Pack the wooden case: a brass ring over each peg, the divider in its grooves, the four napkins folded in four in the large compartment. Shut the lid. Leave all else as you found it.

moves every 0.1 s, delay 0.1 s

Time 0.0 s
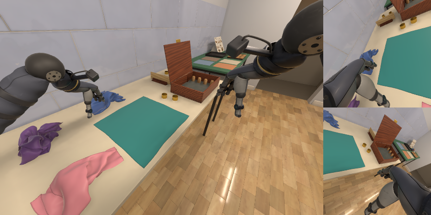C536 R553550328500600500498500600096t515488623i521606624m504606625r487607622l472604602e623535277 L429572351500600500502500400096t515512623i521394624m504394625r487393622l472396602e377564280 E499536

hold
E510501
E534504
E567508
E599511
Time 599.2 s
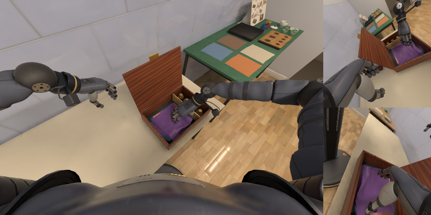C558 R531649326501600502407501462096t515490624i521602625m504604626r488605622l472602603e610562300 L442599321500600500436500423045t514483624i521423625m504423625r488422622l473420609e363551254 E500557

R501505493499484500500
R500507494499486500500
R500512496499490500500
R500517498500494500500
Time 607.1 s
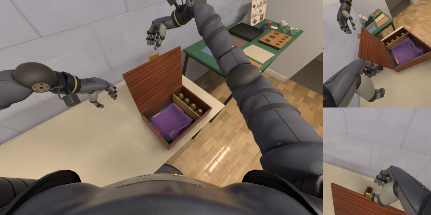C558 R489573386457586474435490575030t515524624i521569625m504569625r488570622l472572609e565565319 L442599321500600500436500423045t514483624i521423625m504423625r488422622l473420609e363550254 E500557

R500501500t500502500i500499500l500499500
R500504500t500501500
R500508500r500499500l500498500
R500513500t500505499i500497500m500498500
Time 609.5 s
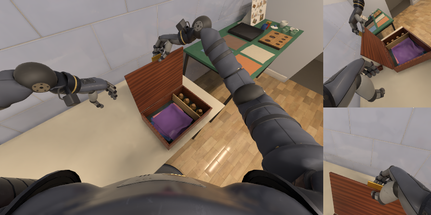C558 R497585377452585481436481574018t515530624i521564626m504563625r487564622l473566609e579582311 L442599321500600500436500423045t514483624i521423625m504423625r488422622l473420609e363550254 E500557

R520498477504500505500i500498499
R520499477505499504500
R520501477505499504500
R519503477505500505500
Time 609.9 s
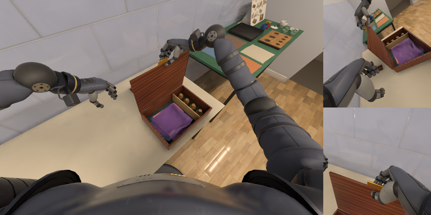C558 R504585369447584486437472573017t515530624i521563625m504563625r487564622l473566609e588587304 L442599321500600500436500423045t514483624i521423625m504423625r488422622l473420609e363550254 E500557

R519504477504500505500e527512475
R519505477504499504500e526510474
R519506477505499504500e523512472
R519508478505500504500i500500501
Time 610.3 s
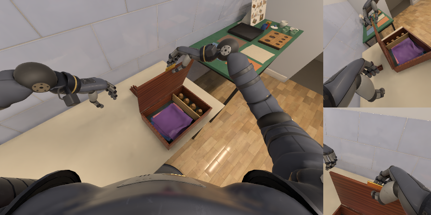C558 R512587359441581492439463570017t515530624i521563625m504563625r487564622l473566609e600593293 L442599321500600500436500423045t514483624i521423625m504423625r488422622l473420609e363550254 E500557

R519509478504500504500
R518510478504499504500
R518512479505499505500
R518514480505500505500
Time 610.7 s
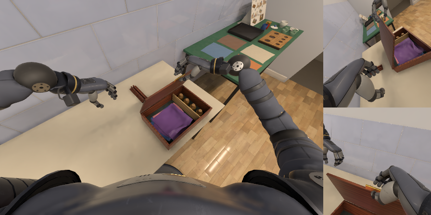C558 R521590349436577498442454567018t515530624i521563626m504563625r487564622l473566609e609598280 L442599321500600500436500423045t514483624i521423625m504423625r488422622l473420609e363550254 E500557

R517515480504500504500
R516515480504500504500
R516516481505500504500
R515518482505499504500
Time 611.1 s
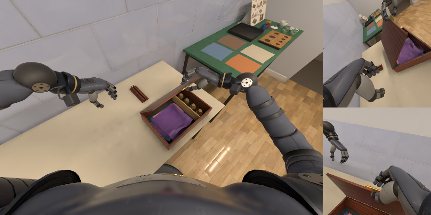C558 R528597341431572504446445564018t515529624i521563626m504563625r487564622l473566609e615601264 L442599321500600500436500423045t514483624i521423625m504423625r488422622l473420609e363550254 E500557

R515519482505499504500t501502500
R515520483505500505500
R514521483505500505500
R513522484504500504500
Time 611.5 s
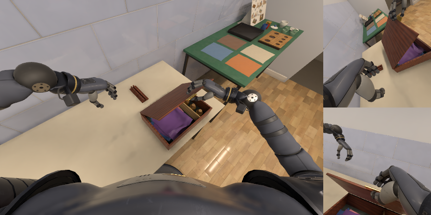C558 R535605333426567510450436559018t515529625i521563626m504563625r487564622l473566609e616606248 L442599321500600500436500423045t514483624i521423625m504423625r488422622l473420609e363550254 E500557

R512523485504499504500
R511524486505499504500t500503500
R510525487505500504500
R510526488505500504500
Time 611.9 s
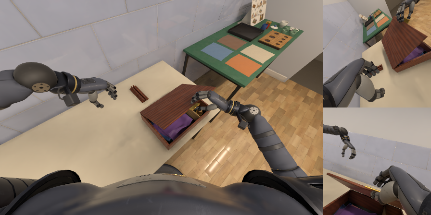C558 R541616326422561515455428553018t515529625i521563626m504563625r487564622l473566609e609613232 L442599321500600500436500423045t514483624i521423625m504423625r488422622l473420609e363550254 E500557

R509527489505499504500
R508526490504499504500t500503499
R507526491504500504500
R505525492504500504500
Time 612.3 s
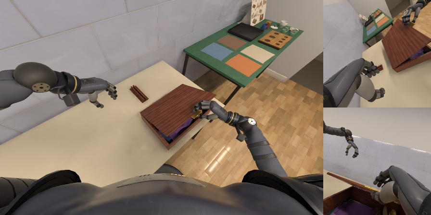C558 R545628322418554519459422547018t515530625i521563626m504563625r487564622l473566609e600619226 L442599321500600500436500423045t514483624i521423625m504423625r488422622l473420609e363550254 E500557

R504522494504499504500
R504519495504499503500t501503499
R503517496503500502500
R502515497502500502500
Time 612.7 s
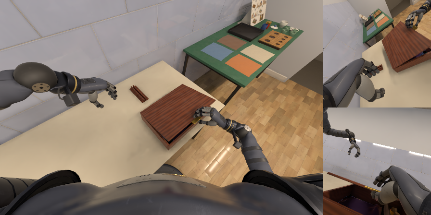C558 R546636320416549522463418543017t515530624i521563626m504563625r487564622l473566609e596621225 L442599321500600500436500423045t514483624i521423625m504423625r488422622l473420609e363550254 E500557

R502512498502499502500t501503499e497502502
R501510498
R501507499501500501500
R501504499
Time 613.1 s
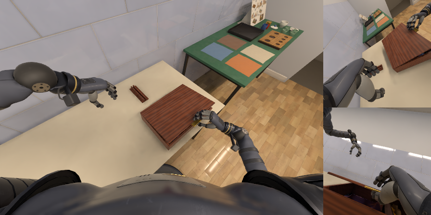C558 R547641319415547523465416541017t515531624i521563626m504563625r487564622l473566609e593623225 L442598321500600500436500423045t514483624i521423625m504423625r488422622l473420609e363550254 E500557

hold
hold
R500500500
R500502500t501502500
R500503499
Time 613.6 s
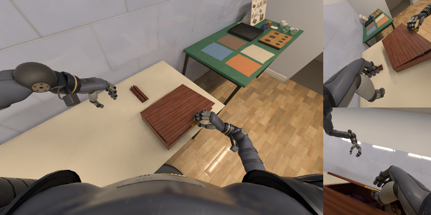C558 R547642319414546523465415540017t515531624i521563626m504563625r487564622l473566609e593623225 L442598321500600500436500423045t514483624i521423625m504423625r488422622l473420609e363550254 E500557

R501505499501500501500
R501508499502500502500
R501509499
R501509499502500501500
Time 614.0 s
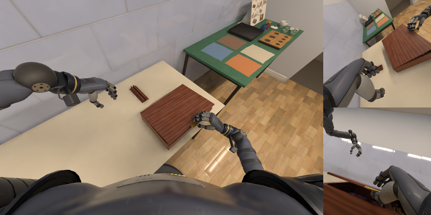C558 R548645318413544524467414539018t515530625i521563626m504563625r487564622l473566609e591624226 L442598321500600500436500423045t514483624i521423625m504423625r488422622l473420609e363550254 E500557

R500509498502500501500
R501509499501500501500t500503499
R501509499501500501500
R500508499501500501500
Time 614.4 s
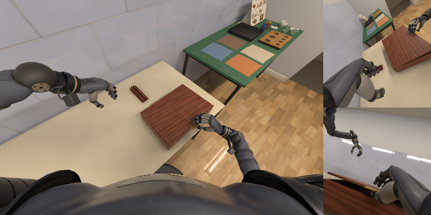C558 R548648318413542525468413537018t515530624i521563626m504563625r487564622l473566609e589625227 L442598321500600500436500423045t514483624i521423625m504423625r488422622l473420609e363550254 E500557

R500507499501500501500
R501506500501500501500
R501504500
R500503500501500500500
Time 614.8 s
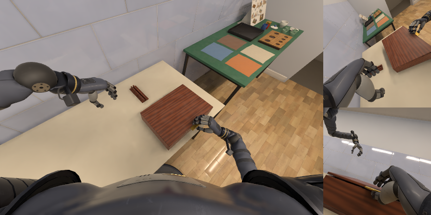C558 R548652318412540526470411536017t515531624i521563626m504563625r487564622l473566609e587626229 L442598321500600500436500423045t514483624i521423625m504423625r488422622l473420609e363550254 E500557

R500502500
R500502500
hold
hold
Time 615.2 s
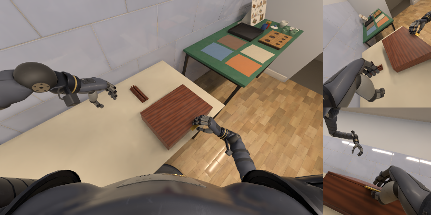C558 R548653318412540526470411535017t515531624i521563626m504563625r487564622l473566609e587626230 L442598321500600500436500423045t514483624i521423625m504423625r488422622l473420609e363550254 E500557

Rt500501500
hold
Rt500499500i500502499m500501500r500501500l500501500
R501500499t500498500
Rt500495501i500504500m500504501r500504500l500503500
Rt500496500m500503500
